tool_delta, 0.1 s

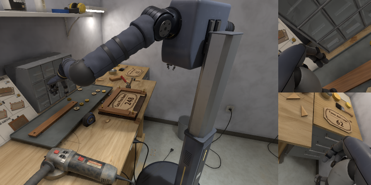R 309 423 1370, 0 100 0, -79 0 61, 18, tips 15 24 125, 15 69 126, 6 44 74, -9 40 66, -21 39 60. L -449 431 813, 0 100 0, 97 0 -23, 55, tips 15 -12 125, 24 -82 126, 6 -82 126, -10 -40 66, -21 -39 60. Base. Camera 586, 2 45 90, 100 -4 0

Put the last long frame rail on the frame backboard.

R500500500500500500501t500500500i500499500m500500500l500500499 L489500523500500500501t500501500i500500500m500500500r500500500l500500500 B500500500
